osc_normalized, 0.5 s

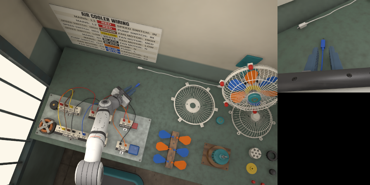R 773 6 47, 73 -43 -53, -52 -86 -1, 22. Base. Camera 436 -116 1255, 26 6 -96, 24 -97 0

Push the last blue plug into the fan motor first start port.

[0.004, -0.003, -0.011, -0.008, -0.002, 0.002, 0.61, 0.000, 0.000, 0.000]
